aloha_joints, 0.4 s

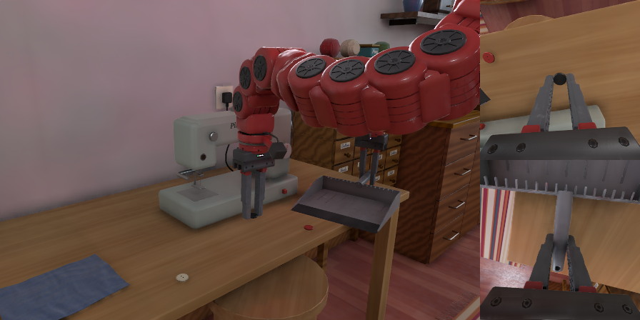R joints 34 6 -28 18 -52 -32 54, 548 -171 34, 0 0 -100, 95 31 0, 19. L joints -9 5 29 23 57 -35 10, 506 284 64, 0 1 -100, 0 100 1, 21. Torso joints 602. Camera -76 739 391, 78 -56 -28, -58 -81 1
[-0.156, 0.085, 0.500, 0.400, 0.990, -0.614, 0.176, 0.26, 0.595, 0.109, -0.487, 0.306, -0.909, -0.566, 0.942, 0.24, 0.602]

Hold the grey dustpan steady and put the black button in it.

[-0.399, 0.072, 0.490, 0.430, 1.008, -0.624, 0.526, 0.15, 0.595, 0.109, -0.488, 0.308, -0.909, -0.567, 0.938, 0.14, 0.601]
